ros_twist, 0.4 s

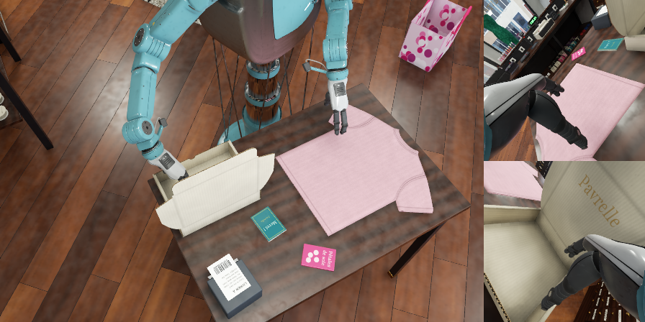R 140 -577 121, 0 0 -100, 100 0 0, 96, tips 15 -12 123, 21 106 124, 4 106 125. L 374 -100 170, 0 1 -100, -82 57 0, 96, tips 15 12 123, 21 -106 124, 4 -106 125. Base. Camera 745 -922 1334, -36 37 -86, 75 66 -2

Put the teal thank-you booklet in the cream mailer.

right_twist: {linear: {x: 0.000, y: 0.000, z: 0.000}, angular: {x: 0.00, y: 0.00, z: 0.00}}
right_gripper: {position: 0.096}
right_thumb: {thumb_x: 0.000, thumb_y: 0.000, thumb_z: 0.000}
right_index: {index_x: 0.000, index_y: 0.000, index_z: 0.000}
right_middle: {middle_x: 0.000, middle_y: 0.000, middle_z: 0.000}
left_twist: {linear: {x: 0.087, y: -0.072, z: 0.046}, angular: {x: -0.01, y: 0.01, z: -0.59}}
left_gripper: {position: 0.096}
left_thumb: {thumb_x: 0.000, thumb_y: 0.000, thumb_z: 0.000}
left_index: {index_x: 0.000, index_y: 0.000, index_z: 0.000}
left_middle: {middle_x: 0.000, middle_y: 0.000, middle_z: 0.000}
cmd_vel: {linear: {x: 0.000, y: 0.000}, angular: {z: 0.000}}
